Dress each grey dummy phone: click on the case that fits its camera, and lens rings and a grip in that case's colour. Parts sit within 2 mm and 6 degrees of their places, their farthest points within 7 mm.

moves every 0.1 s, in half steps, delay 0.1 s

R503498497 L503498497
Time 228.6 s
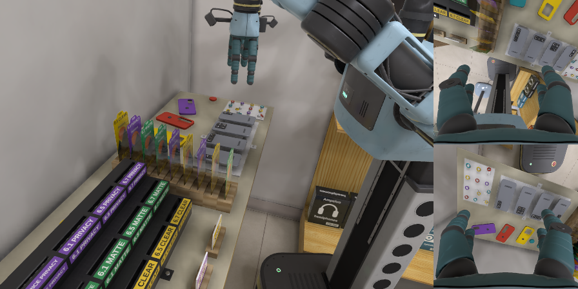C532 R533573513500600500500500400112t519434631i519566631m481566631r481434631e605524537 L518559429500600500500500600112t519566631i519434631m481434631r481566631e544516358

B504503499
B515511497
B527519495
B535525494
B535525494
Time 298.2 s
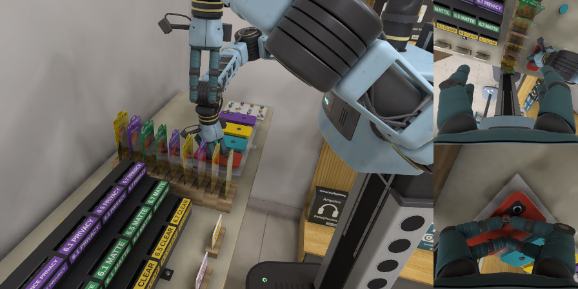C532 R506635445513599507453500589007t519489606i519512606m481505607r481495607e533561506 L496558400500600500502500600112t519566631i519434631m481434631r481566631e526518332

R501490502
R503490500
hold
hold
hold
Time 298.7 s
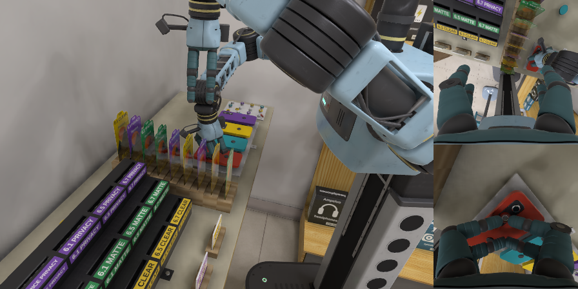C532 R505634445515599508453500588006t519488609i519511609m481505607r481495607e533561506 L495559400500600500502500600112t519566631i519434631m481434631r481566631e526518332

hold
R503498497t500505497i500493495m500495497r500505497
R504498499t500500499i500500499m500501500r500501500
R505482503498500501500t500498500i500502500m500502500r500498500
R512466514498502501500t500495500i500505500m500504500r500496500
R525462545497510505500t500494500i500506500m500508500r500491500
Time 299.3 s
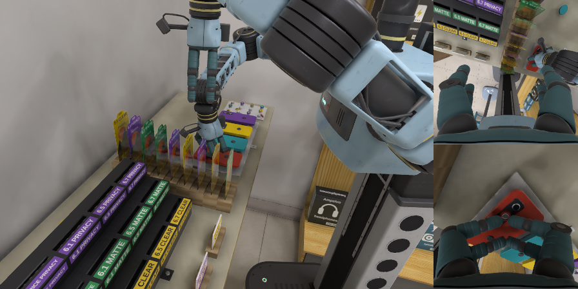C532 R506633445515599508453500588007t519488609i519511609m481507608r481493608e533561506 L495558400500600500502500600112t519566631i519434631m481434631r481566631e526517332

R538470578495516510500t500496500m500508501r500491501
R554482606495522512500m500507501
R563492620495524512500
R570498625496524514500
R572502625496524514500
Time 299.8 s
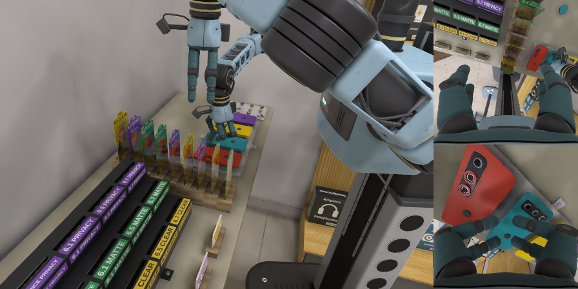C532 R513628460510599503463500593018t519483609i519517610m481516609r481484609e549558521 L495558401500600500502500600112t519566631i519434631m481434631r481566631e526517332

R575502625496524514500
R578502622498524513500
R581502620499526514500
R584502617499526514500e691478492
R589502616499526514500e688478468
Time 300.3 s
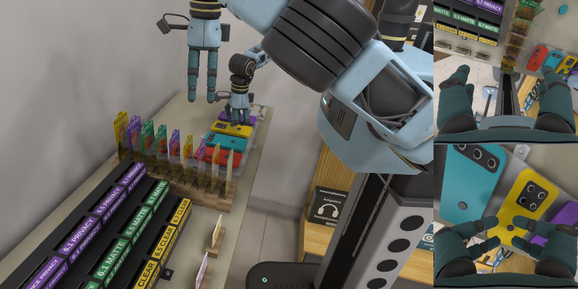C532 R528629488499600499481501598018t519483609i519517610m481516609r481484609e585555531 L495558401500600500502500600112t519566631i519434631m481434631r481566631e526517332

R593502612499524514500e681474448
R596502610500526516500e670474428
R598502608502526514500e653474417
R601504606502526514500e636476407
R601506603502526514500e609460409
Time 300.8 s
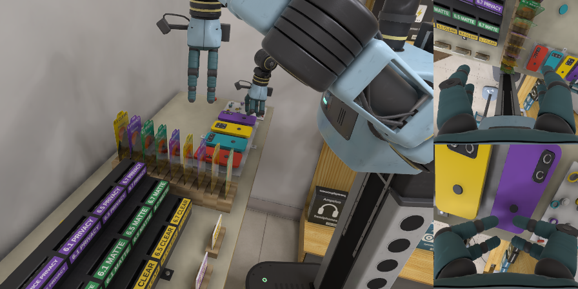C532 R546629510488599499498501600018t519483609i519517610m481516609r481484609e622549521 L495558401500600500502500600112t519566631i519434631m481434631r481566631e526517332

R599520597502524514500e570442427
R591534588503524513500e535430452
R567546566503520510500e500440484
R544552542504514507500e482458507
R523540520e480476514
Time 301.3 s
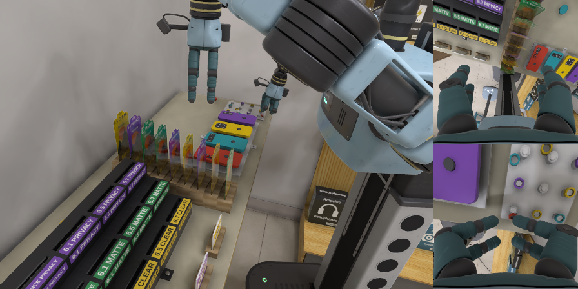C532 R563635528479598502513501599018t519483609i519517610m481516609r481484609e635539508 L495559400500600500502500600112t519566631i519434631m481434631r481566631e526517332

R511522507503504503500
R506508500
hold
hold
hold
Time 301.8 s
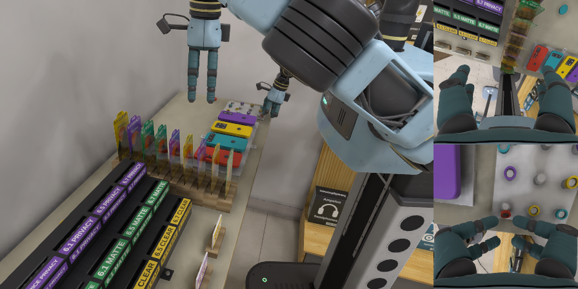C532 R565639529477597504516500599018t519483609i519517610m481516609r481484609e633537510 L495558401500600500502500600112t519566631i519434631m481434631r481566631e526517332

R499504498501502502500e494496505
R499508498500502503500e489494509
R499512498500502503500e485492513
R500514497e483492514
R502512499e486496512
